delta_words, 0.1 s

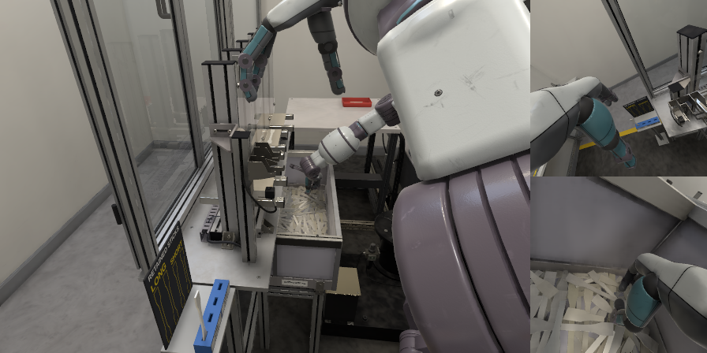R 225 945 1450, -10 99 5, 59 2 81, 7, tips 24 38 133, 27 77 134, 9 54 91. L 45 132 522, 0 100 0, 100 0 4, 119, tips 21 14 152, 30 -130 154, 6 -130 154. Base. Camera 984, -1 50 87, 100 3 0

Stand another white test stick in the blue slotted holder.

R left 2 down 11 near 1 tipaway 0 close 2t500502500i500498500m500500497 L right 0 B500500500
